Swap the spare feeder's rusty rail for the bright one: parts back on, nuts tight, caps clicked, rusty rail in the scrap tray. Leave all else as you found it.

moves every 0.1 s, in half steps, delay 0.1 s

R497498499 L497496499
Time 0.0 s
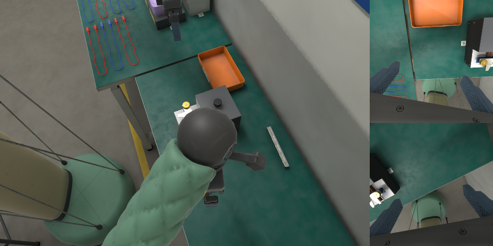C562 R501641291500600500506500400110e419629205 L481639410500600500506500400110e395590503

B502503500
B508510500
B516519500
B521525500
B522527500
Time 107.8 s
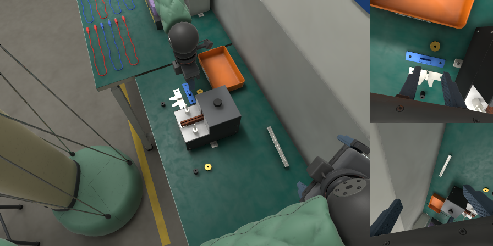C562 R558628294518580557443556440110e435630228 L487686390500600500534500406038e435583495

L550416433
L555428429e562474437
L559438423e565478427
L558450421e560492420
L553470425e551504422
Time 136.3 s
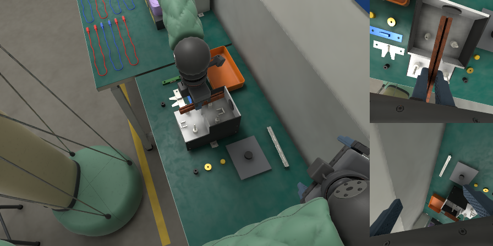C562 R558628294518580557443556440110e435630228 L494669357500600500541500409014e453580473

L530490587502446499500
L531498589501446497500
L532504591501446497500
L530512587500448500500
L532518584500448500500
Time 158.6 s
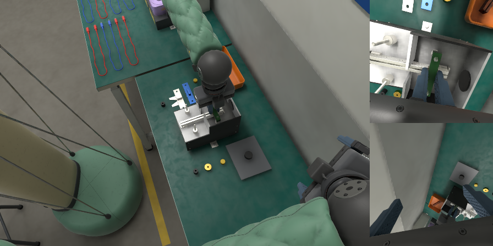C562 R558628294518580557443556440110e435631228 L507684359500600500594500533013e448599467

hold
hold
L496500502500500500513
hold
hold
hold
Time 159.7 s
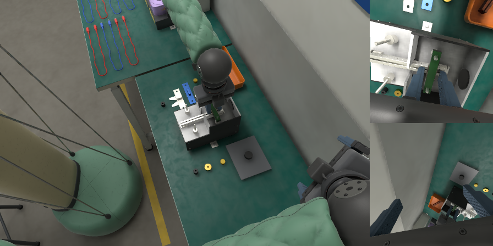C562 R558628294518580557443556440110e435631228 L507681359500600500594500533026e448598468

L503444471500540500500
L505456450500562500500
L509474435500578500500
L510494431500584500500
L510508431500588500500
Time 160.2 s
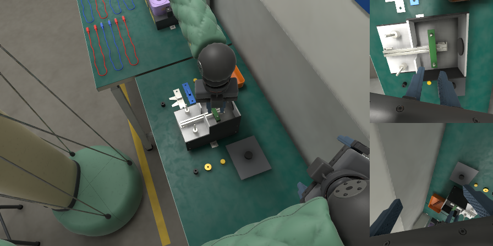C562 R558628294518580557443556440110e435631228 L509670349500600500600500493026e455591462

L509520433500588500500
L509530433499586498500
L508542438499580498500
L507556440500576500500
L507566449500566500500
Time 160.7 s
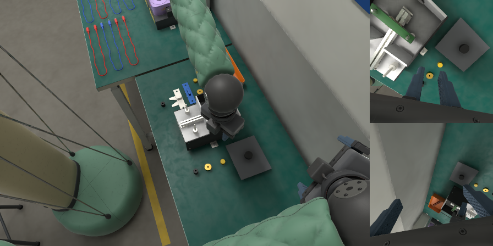C562 R558628294518580557443556440110e435631228 L512677331500600500567500426026e463589444

L505576461498550501500
L502576475497534499500
L498560490499516498500
L497536499
L497514503500500500500
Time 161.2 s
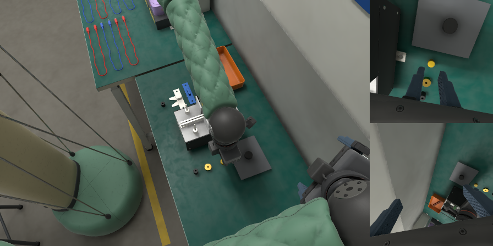C562 R558628294518580557443556440110e435631228 L513695322500600500534500406026e464595431

hold
L498496501
hold
hold
L498506501
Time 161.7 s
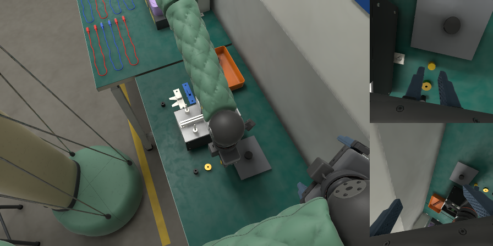C562 R558628294518580557443556440110e435631228 L513697322500600500534500406026e464597430

L498516501
L496532502
L499538503
L497536503
L499524503
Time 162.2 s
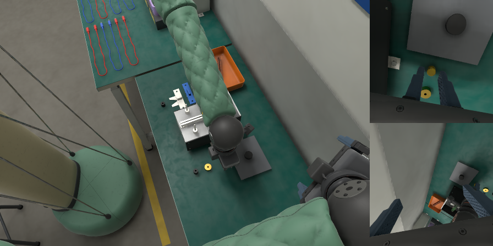C562 R558628294518580557443556440110e435631228 L513705322500600500534500406026e462600428

L498510501
hold
hold
hold
L497498503499500498474
hold
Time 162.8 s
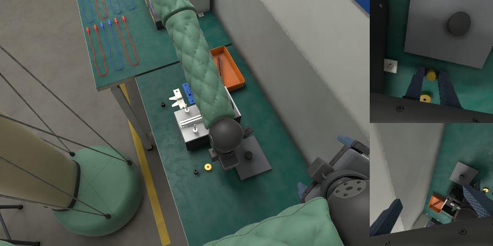C562 R558628294518580557443556440110e435631228 L513707322500600500534500406026e462601427

hold
L498496501
L498488501
L498476501
L497454503
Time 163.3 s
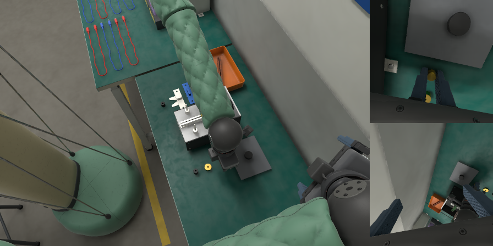C562 R558628294518580557443556440110e435631228 L513706322501600500534500406015e462601428

L496430506
L497408514
L496396526
L493396544
L489404561
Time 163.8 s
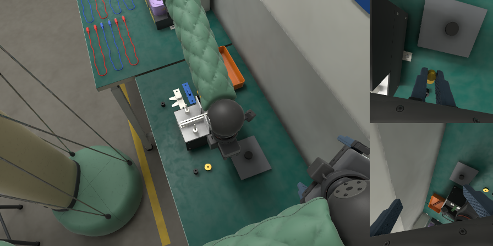C562 R558628294518580557443556440110e435631228 L513686326501600500534499406015e464592436

L488422579
L487442592501500502500
L487470592
L489502576
L490522554
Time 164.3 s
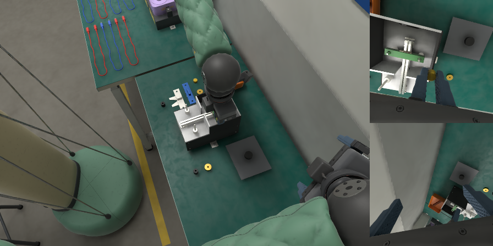C562 R558628294518580557443556440110e435631228 L510672346500600500533499406015e462581456

L496528526
L497524508
hold
hold
hold
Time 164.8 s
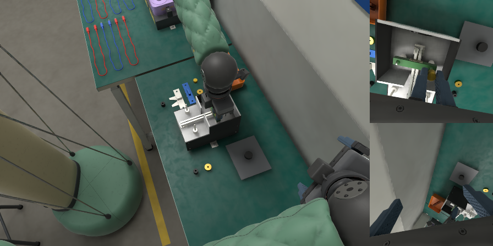C562 R558628293518580557443556440110e435631228 L510677351500600500534500406015e459583461

hold
hold
L499500503
L501504502
L498510501
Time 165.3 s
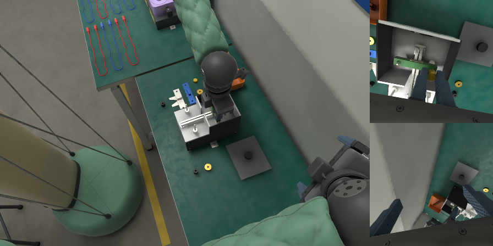C562 R558628294518580557443556440110e435631228 L510678351500600500534500406015e459583461

L496514502
L496516502
L498514501
L498514501
L497514503
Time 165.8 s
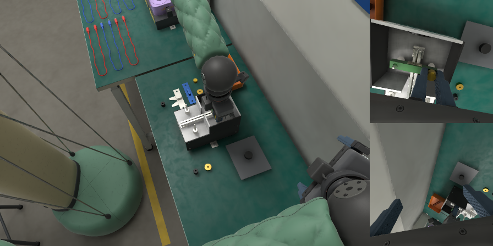C562 R558628294518580557443556440110e435631228 L510681351500600500534500406015e459585460

L497518503
L497520503
L499522503
L499520503
L499514503
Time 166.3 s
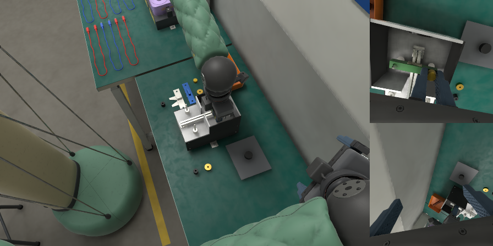C562 R557628294518580557443556440110e435630228 L510681351500600500533500406015e459585460

L497506503
L497500503
L497496503
L499494503
hold
